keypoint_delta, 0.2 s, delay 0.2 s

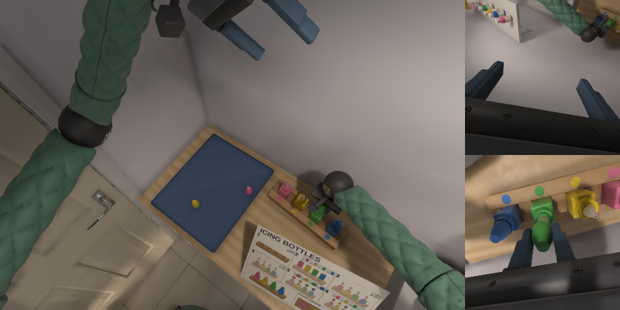R 274 1002 331, 0 100 0, -73 0 68, 28. L 47 257 322, 72 67 -18, -48 68 56, 110. Base. Camera 1169, -5 87 49, 100 6 0

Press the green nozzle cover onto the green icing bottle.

R500500502493500506506500494 L500501501 B500500500
